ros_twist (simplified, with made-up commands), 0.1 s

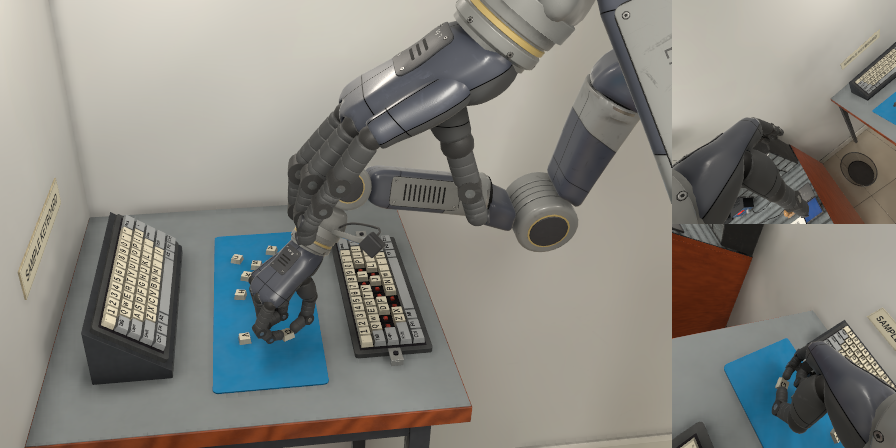R 563 -128 30, 0 0 -100, 81 58 0, 4, tips 18 32 107, 18 59 108, 7 43 67, -10 40 60, -21 40 54. L 454 274 474, 0 0 -100, -100 0 0, 96, tips 15 12 123, 21 -106 124, 4 -106 125, -12 -107 122, -28 -104 102. Base. Camera 498 743 750, -1 -85 -52, -100 1 0

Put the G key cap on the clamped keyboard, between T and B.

right_twist: {linear: {x: -0.094, y: -0.079, z: 0.024}, angular: {x: 0.00, y: 0.00, z: -1.33}}
right_gripper: {position: 0.000}
right_thumb: {thumb_x: 0.000, thumb_y: 0.000, thumb_z: 0.000}
right_index: {index_x: 0.000, index_y: 0.000, index_z: 0.000}
right_middle: {middle_x: 0.000, middle_y: 0.000, middle_z: -0.009}
right_ring: {ring_x: 0.000, ring_y: 0.000, ring_z: 0.000}
right_little: {little_x: -0.003, little_y: 0.008, little_z: -0.011}
left_twist: {linear: {x: 0.000, y: 0.000, z: 0.000}, angular: {x: 0.00, y: 0.00, z: 0.00}}
left_gripper: {position: 0.096}
left_thumb: {thumb_x: 0.000, thumb_y: 0.000, thumb_z: 0.000}
left_index: {index_x: 0.000, index_y: 0.000, index_z: 0.000}
left_middle: {middle_x: 0.000, middle_y: 0.000, middle_z: 0.000}
left_ring: {ring_x: 0.000, ring_y: 0.000, ring_z: 0.000}
left_little: {little_x: 0.000, little_y: 0.000, little_z: 0.000}
cmd_vel: {linear: {x: 0.000, y: 0.000}, angular: {z: 0.00}}
